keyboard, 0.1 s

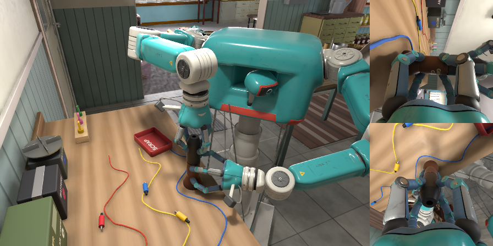R 26 388 507, 0 100 -1, 83 0 56, 30, tips 0 -24 121, 20 0 121, 0 20 120, -23 0 121. L 34 466 501, -95 7 31, -27 -70 -66, 44, tips 0 29 122, 28 0 123, 0 -28 123, -32 0 123. Base. Camera 521, 0 53 85, 100 -1 0

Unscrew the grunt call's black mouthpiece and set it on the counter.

R> a1 r1 q11 x15 middle -1 0 0 ring 0 0 -1 L> x15 index 0 0 -1 middle 0 0 -1
